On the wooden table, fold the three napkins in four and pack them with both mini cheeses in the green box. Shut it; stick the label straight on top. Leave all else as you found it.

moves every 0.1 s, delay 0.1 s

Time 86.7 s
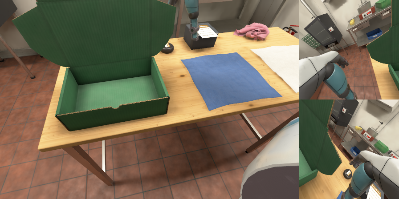C551 R523562381501600500441501581119t521486652i530630654m506630655e644505314 L393553318500600500559500419119t522514652i530370654m506370654e347535206 E464551

hold
E490497
E464489
E431478
E404469
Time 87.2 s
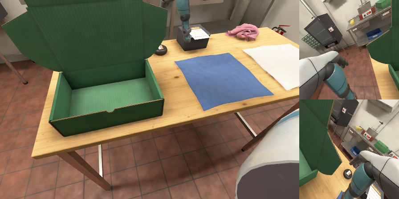C549 R511562382501600500435501576119t521486652i530630654m506630655e637505325 L387554310500600499565500424119t522514652i530370654m506370654e349535194 E460549

E394466
E405470
E435479
hold
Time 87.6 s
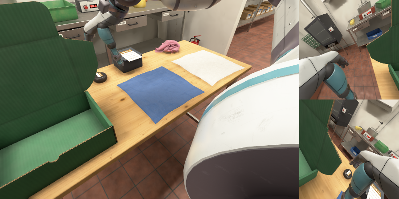C541 R443565372501600500408501540119t521486652i530630654m506630655e582508375 L363557252500600500592500460119t522514652i530370654m506370654e380538132 E434541

hold
hold
hold
hold
hold
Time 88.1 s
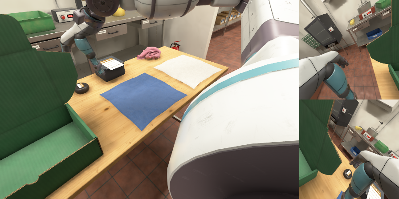C540 R437566370501600500407501536119t521486652i530630654m506630655e575508379 L362557246500600500593500464119t522514652i530370654m506370654e385539127 E431540

hold
E513497
E539491
E574483
E605476
E625471
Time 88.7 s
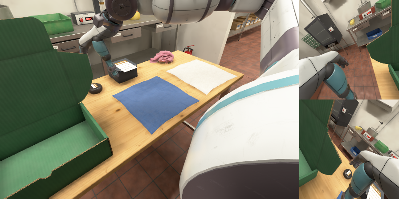C538 R456566376501600500412501548119t521486652i530630654m506630655e594509367 L366558263500600500588500452119t522514652i530370654m506370654e372539142 E439538

E629469
E617472
E590479
E554487
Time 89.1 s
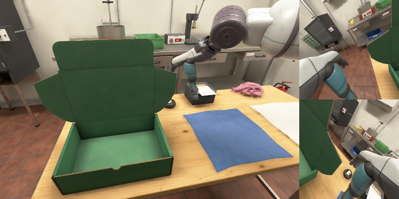C531 R535569376501600500448501585119t521486652i530630654m506630655e651512298 L401561323500600499552500415119t522514652i530370654m506370654e345542215 E469531

hold
hold
hold
hold
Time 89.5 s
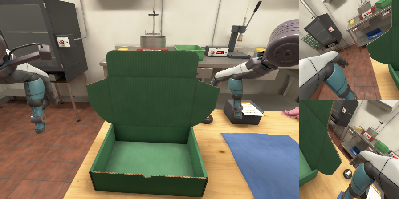C529 R562570366501600500465501594119t521486652i530630654m506630655e661513269 L420562339500600499535500406119t522514652i530370654m506370654e346543243 E480529

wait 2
B499500500
B492503500
B479507500
B464511500
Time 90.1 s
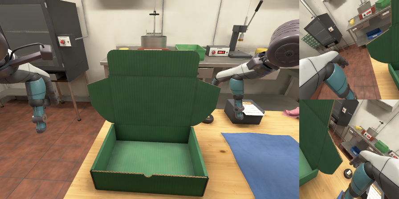C529 R562571365501600499465501594119t521486652i530630654m506630655e661512268 L420562339500600499535499406119t522514652i530370654m506370654e346543243 E480529

B453514500
B445516500
B442517500
B444517501
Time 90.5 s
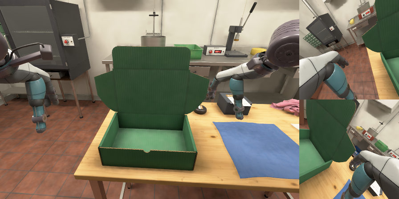C528 R562570366501600500465501594119t521486652i530630654m506630655e661513272 L420561339500600499535500406119t522514652i530370654m506370654e345543247 E480529

B449515501
B458512500
B470509500
B484505500
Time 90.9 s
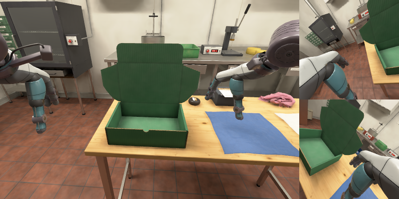C528 R562570366501600500465500594119t521486652i530630654m506630655e661513271 L420561340500600500535500406119t522514652i530370654m506370654e346543246 E480529

B495500499
B501496497
B501492495
B499488492
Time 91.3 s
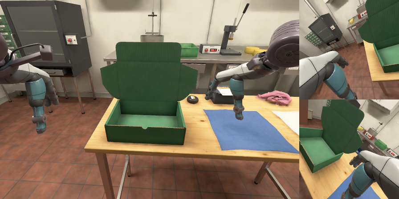C529 R562570365501600500465501594119t521486652i530630654m506630655e661513268 L420562339500600499535499406119t522514652i530370654m506370654e346543243 E480529

B497484488
B496481485
B495477483
B495474481
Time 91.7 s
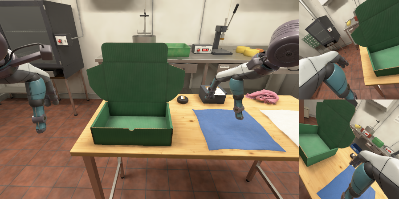C528 R562570366501600500465501594119t521486652i530630654m506630655e659513269 L420562339500600500535500406119t522514652i530370654m506370654e344543243 E480529

B495471479
B495469477
B494467475
B494465474
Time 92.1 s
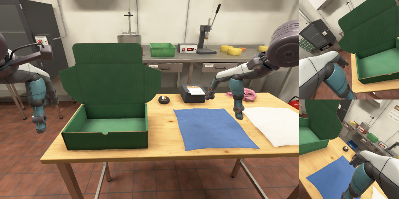C529 R562570366501600500465501594119t521486652i530630654m506630655e659513269 L420562339500600499535499406119t522514652i530370654m506370654e343543242 E480529

B493463473
B493462472
B493461471
B494461471
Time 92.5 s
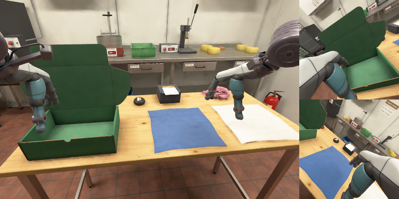C529 R562570366501600500465501594119t521486652i530630654m506630655e661513268 L420562339500600499535499406119t522514652i530370654m506370654e346543244 E480529

B494462472
B494463472
B493464473
B494465474
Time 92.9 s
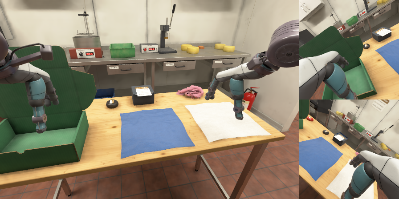C529 R562570365501600500465501594119t521486652i530630654m506630655e658513269 L420562339500600499535499406119t522514652i530370654m506370654e343543241 E480529

B494467476
B495469477
B495472479
B496475482
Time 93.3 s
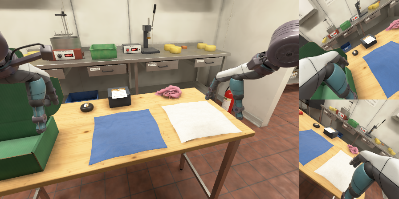C529 R562570365501600500465501594119t521486652i530630654m506630655e659513269 L420562339500600499535499406119t522514652i530370654m506370654e343543242 E480529

B497479485
B497482487
B498486489
B499490492
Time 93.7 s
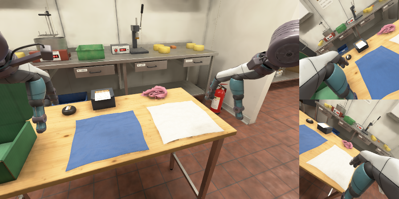C529 R562570365501600500465501594119t521486652i530630654m506630655e660513268 L420562339500600499535499406119t522514652i530370654m506370654e344543243 E480529

B499494495
hold
hold
hold
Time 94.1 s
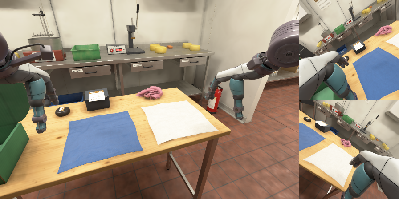C529 R562570365501600500465501594119t521486652i530630654m506630655e661513268 L420562339500600499535500406119t522514652i530370654m506370654e346543244 E480529

hold
hold
hold
hold
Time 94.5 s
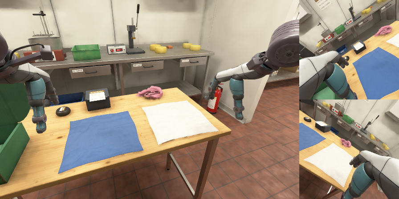C529 R562570365501600500465501594119t521486652i530630654m506630655e661513268 L420562339500600499535500406119t522514652i530370654m506370654e346543244 E480529

hold
E503502
E521509
E548521
E571531
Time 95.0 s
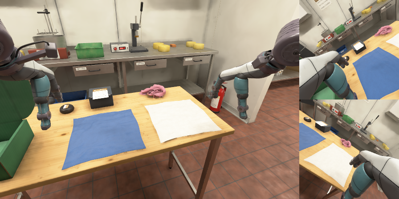C530 R568570363501600500469501595119t521486652i530630654m506630655e663512261 L425561343500600499531500405119t522514652i530370654m506370654e346543250 E482530

E575532
E556524
hold
hold
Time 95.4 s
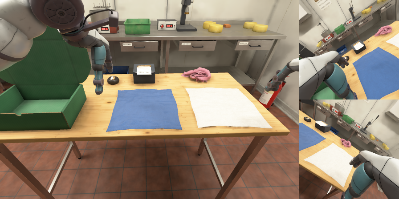C537 R603567338501600499497501600119t521486652i530630654m506630655e665510214 L460559359500600500503500400119t522514652i530370654m506370654e359540292 E498537

hold
hold
hold
hold
R497501502t500501500i500499500m500499500 L500502501t500499500i500501500m500501500
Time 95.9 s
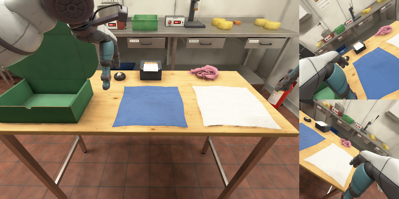C537 R606567335501600499499501600119t521486652i530630654m506630655e665509210 L463558359500600500501500400119t522514652i530370654m506370654e360540295 E500537

R493503504t500504501i500496501m500495500 L501503502t500496501i500504501m500505500
R489505506t500507501i500493501m500492500 L501506503t500493501i500507501m500508500
R486505508t500509501i500491501m500490500 L501507504t500491501i500509501m500510500
R482506510t500511500i500490500m500490500 L501509504t500489500i500510500m500510500
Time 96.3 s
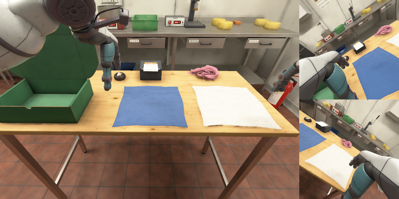C537 R602568337501600499499501600111t522492653i530623655m506624654e665510213 L464560360500600499501499400111t522508653i530377655m506376654e360540295 E500537

R479507512t500511500i500490500m500489500 L502510505t500489500i500510500m500511500
R475509514t500511500i500490500m500489500 L502512506t499489500i500510500m500511500
R472510515t500511500i500490500m500489500 L502513507t499489500i500510500m500511500
R470511516t500511500i500489500m500489500 L502514507t500489500i500511500m500511500
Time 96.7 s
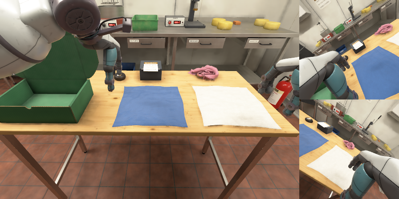C537 R592572342501600499499501600085t522505653i530610655m506610654e661501223 L464565363500600499501499400084t521495653i530390655m506390654e361543296 E500537

R469511517t500511500i500490500m500489500 L502515507t500489500i500510500m500511500
R469511517501501501500t500499500i500501500m500499500 L503515507t500501500i500499500m500501500
R469510517t500508500i500496500m500497500 L503515507t500492500i500505500m500503500
R469511517t500499500i500498500 L503514507t500501500i500502500e501504501
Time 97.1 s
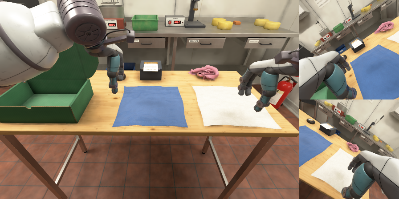C537 R577577350501600499500501600068t522514653i530603655m506602655e650485242 L466572366500600499501499400067t521486653i530397655m506398654e363547297 E500537

R469511517t500504500i500496500m500495500 L502514507t500496500i500504500m500505500
R469511517t500501500m500499500 L502514507t500498500i500502500m500501500
R469511517t501515498i500491499m500496499 L503515507t501484498i500510499m500504499
R470511517t500501500i500498500m500498500 L503515507t501500500i500501500m500501500
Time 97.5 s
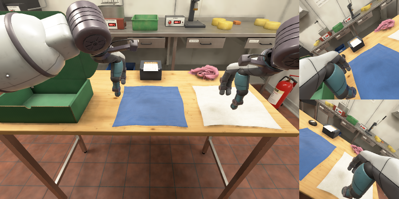C537 R565581357501600499500501600060t522518653i530599655m506598655e642480254 L467577369500600499501499400059t521482653i530402655m506402654e363548298 E500537

R470511517t500501500i500498500m500499500 L503515507t500499500i500502500m500501500
R469511517t499495501i500502500e480501533 L503514507t499506501i500497500
R469510517e486512533 L502515507
R470511516e489517532 L502515507
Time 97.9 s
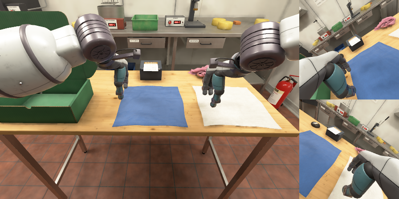C537 R552586364501600499500501600055t521521653i530596655m506596654e632477269 L468583372500600499501499400055t521479653i530405655m506403654e365552299 E500537

R470511517e492523531 L503515507501501500500
R470511517e494528530 L503514507
R472511516e493530529 L502514507
R475509514e493527525 L502512506
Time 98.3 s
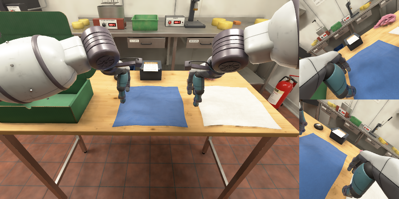C537 R539591371501600499500501600056t521520653i530596655m506597654e627487283 L469590375500600500500500400056t521480654i530404655m506403654e366555299 E500537

R478508512e490518521 L502511505
R481507510e490516518 L502509504
R483505509e493516515 L501507503
R488505506e495513511 L501505503
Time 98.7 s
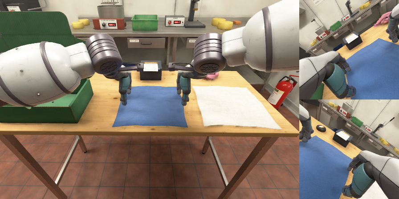C537 R529594376501600499500501600056t521520653i530596655m506597654e623495292 L470594377500600500500500400056t521480654i530404655m506403654e367557300 E500537

R492503505 L501503502
R496502502 L501502501
hold
hold
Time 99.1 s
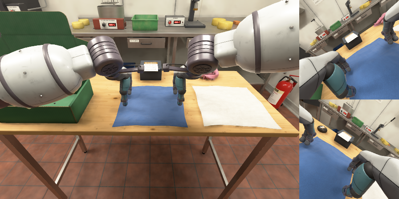C537 R526595378500600500500500600056t521520653i530596655m506597654e620499296 L470595378500600500500500400056t521480654i530404655m506403654e367558300 E500537

R500500500
R500501500 L500501500
R500503500e502506501 L500503500
R500506500e504511502 L500506500
R500509500e505515503 L500509500
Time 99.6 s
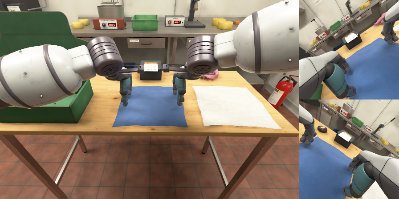C537 R526596378500600500500500600056t521520653i530596655m506597654e621500296 L470596378500600500500500400056t521480654i530404655m506403654e367558300 E500537

R500509501e504514503 L500510500
R500509500e503510502 L500509500
R500507500 L500507500
hold
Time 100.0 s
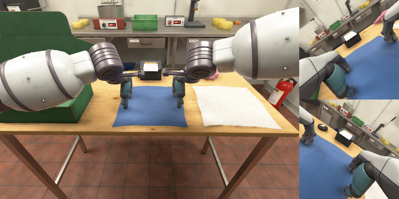C537 R526600378500600500500500600056t521520653i530596655m506597654e622506297 L470600378500600500500500400056t521480654i530404655m506403654e367560299 E500537

hold
R500500500
hold
L500501500
R500502500 L500502500
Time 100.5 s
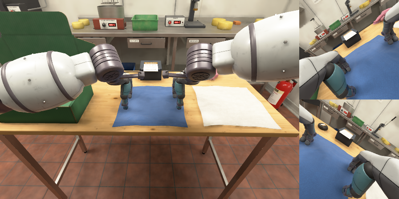C537 R526601378500600500500500600056t521520653i530596655m506597654e622506298 L470601378500600500500500400056t521480653i530404655m506403654e367560299 E500537

R500503500 L500504500t501500499
hold
hold
Lm500501500
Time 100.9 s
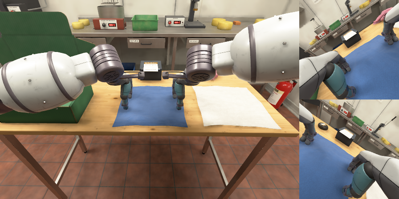C537 R526601378500600500500500600056t521520653i530596655m506597654e622506298 L470601378500600500500500400056t521480653i530404654m506403654e367561299 E500537

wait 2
R500502501 Lt501500501
R500503501
Lm499500501
hold
Rt501500499
hold
Rt500503500i500498500m500499500 Lt500498500i500502500m500502500
Rt500505500i500495500m500496500 Lt500495500i500505500m500505500
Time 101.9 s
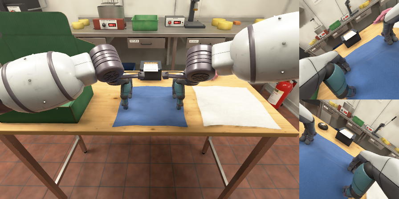C537 R526602378500600500500500600056t522520653i530596654m506596654e622506298 L470601378500600500500500400055t521480653i530404654m505404655e367561300 E500537

R500503500500501500500 L499503500
Ri500495500m500496500 Li500505500m500505500
R500503501500500500500t500504500i500495500m500496500 Lt500495500i500505500m500505500
Rm500496500 L500503501m500505500
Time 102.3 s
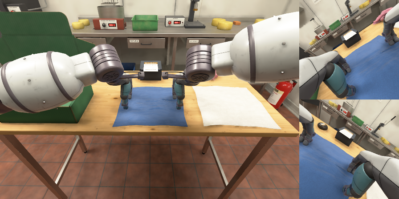C537 R526602378500600500500500600047t521523653i530590655m506591654e622506298 L470601378500600500500500400046t521478653i530411654m505411655e367561300 E500537

Rt500504500i500495500m500496500 Lt500495500i500505500m500505500
Rt500504500i500495500m500496500 Lt500494500i500505500m500505500
R501503501t500505500i500495500m500496500 Lt500494500m500505500
Ri500495500m500496500 Lt500493499i500505500m500505500
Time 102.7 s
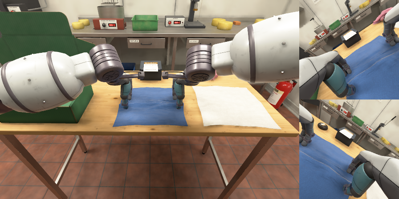C537 R526602378500600500500500600039t521525653i530584655m506586654e622506298 L470601378500600500500500400038t521475654i530417654m505417655e367561300 E500537

Rt500505500i500495500m500496500 Lt500493499i500505500m500505500
Rt500505500i500495500m500496500 Lt500493499i500505500m500505500
Rt500506500i500495500m500496500 Li500505500m500505500
Rt500506500i500495500m500496500 Lt500495500i500505500m500505500
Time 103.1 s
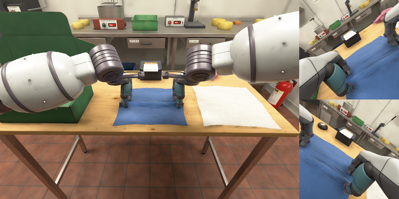C537 R526601378500600500500500600031t521528653i530578655m506581654e622506298 L470601378500600500500500400026t521469653i529422655m505423655e367561300 E500537

Rt500506500i500495500m500496501 Li500505500m500505500
Rt500507500i500495500m500496501 Lt500495500i500505500m500505500
Rt500507500i500495500m500495500 Lt500494500i500505500m500505500
Rt500508500i500494500m500494500 Lt500494500i500505500m500505500
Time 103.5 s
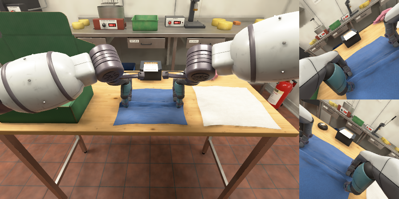C537 R526601378500600500500500600021t521533654i530572655m506576655e622506298 L470601378500600500500500400016t521466653i529428655m505429655e367561300 E500537

Rt500508500i500494500m500494500 Lt500494500i500505500m500506500
Rt500509499i500494500m500495500 Lt500493500i500506500m500506500
Rt500509499i500494500m500494500 Lt500493500i500506500m500506500
Rt500509499i500494499m500494499 Lt500492499i500506499m500505499
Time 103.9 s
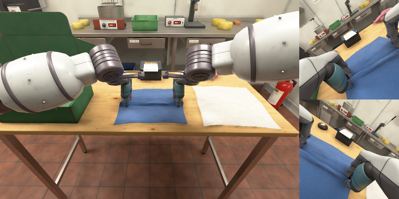C537 R526601378500600500500500600008t521539654i530566655m506570655e622506298 L470601378500600500500500400007t521462654i529434655m505435655e367561300 E500537

Ri500495499m500494500 Lt500491499i500505499
Rt500507500m500495500 Lt500492499m500502500
Rt500507499m500495500 Lt500493499
Rt500508499 Lt500492499
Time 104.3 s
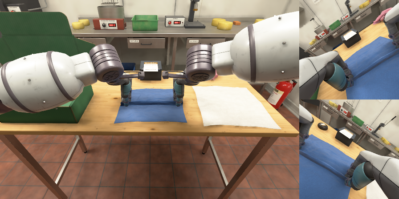C537 R526601378500600500500500600000t521544654i530563655m506563655e622506298 L470601378500600500500500400000t521457654i530438655m505439655e367561300 E500537

Rt500506498i500497499m500499499 Lt500491499
Rt502517494i499489496m500496497 Lt500495499
Rt503529489i499481492m501492495 Lt501484495i500510496m501504497
R500501501t505537484i498476489m501489494 L500501502t503472489i499519492m501508495
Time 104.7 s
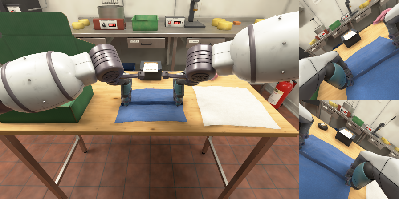C537 R526601378500600500500500600000t521546654i528562655m506561654e622506298 L470600378500600500500500400000t521455654i530437655m506439655e367561300 E500537

R501497501 L500497502t504463484i498524489m501511494
R501491501 L500492501
R500486500 L500486500
R500482499 L499481499e500488502
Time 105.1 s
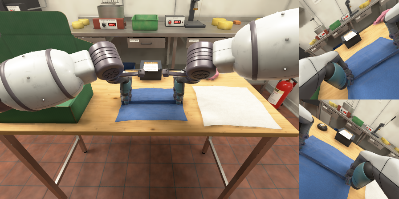C537 R526599378500600500500500600000t521547654i531561654m506561654e622505297 L470598378500600500500500400000t522453654i531437655m505444652e367560299 E500537

R500481499 L499479500
R501479500 L500479500
R501479501 L500479501
R500479502 L500479502
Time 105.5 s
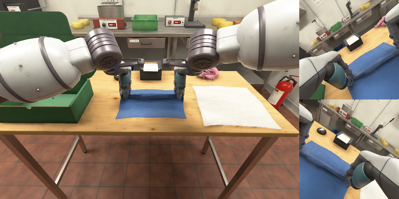C537 R526590378500600500500500600000t521547654i531561654m506561654e623501295 L470589378500600500500500400000t522453654i531437655m505444652e367555300 E500537

R500479503e501494496 L500480503
R500480504 L500479505
R500480506 L500480506e502488503
R500479508 L500480508e502487503
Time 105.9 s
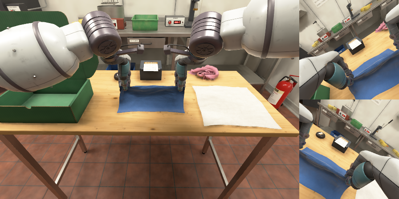C537 R526581379500600500500500600000t521547654i531561654m506561654e623498293 L470580379500600500500500400000t522453654i531437655m505444652e369552302 E500537

R500480509 L499480509
R500481510 L500481510
R501481511 L500481511
R501484510 L500484510
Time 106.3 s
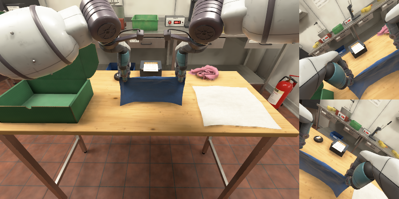C537 R526572384500600500500500600000t521547654i531561654m506561654e621493293 L470571384500600500500500400000t522453654i531437655m505444652e371546304 E500537

R500487509 L500487508
R500490507 L500490507
R500493505 L499493505
R500497502 L500497503
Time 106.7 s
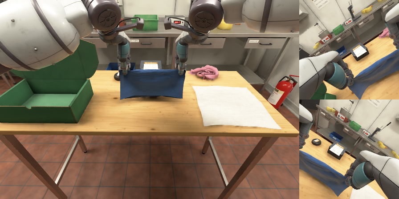C537 R526568387500600500500500600000t521547654i531561654m506561654e620492293 L470567387500600500500500400000t522453654i531437655m505444652e373544306 E500537

R500499501 L500499501
hold
hold
hold
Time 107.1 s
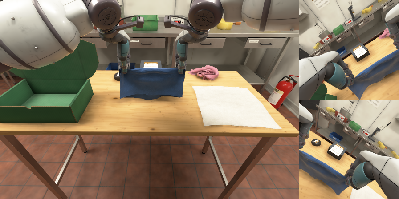C537 R526567387500600500500500600000t521547654i531561654m506561654e619491293 L470566387500600500500500400000t522453654i531437655m505444652e373544306 E500537

hold
hold
hold
hold
